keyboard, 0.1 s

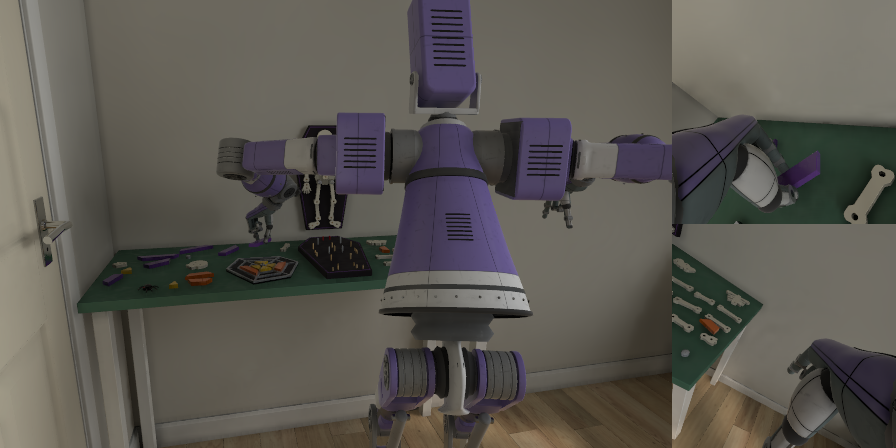R 656 308 1280, 0 100 0, -14 0 99, 72, tips 15 -12 123, 15 106 124, 6 44 74, -10 40 66. L -247 423 1436, 0 100 0, 88 0 -48, 8, tips 15 -30 124, 15 -62 126, 7 -44 64, -10 -41 56. Base. Camera 469, 0 25 97, 100 -1 0

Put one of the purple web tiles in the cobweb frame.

R> x1 L> d3 r10 s5 e4 x8
